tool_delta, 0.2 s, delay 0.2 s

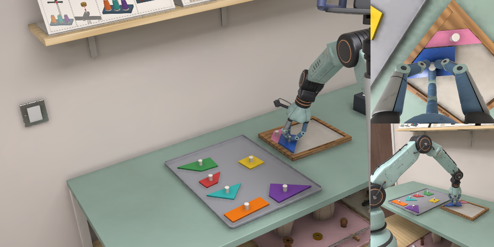R 325 917 1656, -29 95 13, 78 16 60, 10, tips 0 -13 146, 11 7 146, -11 6 146. Base. Camera 965, -4 45 89, 100 9 0

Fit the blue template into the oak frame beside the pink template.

R497499508500500500490t500510496i490492494m512491493
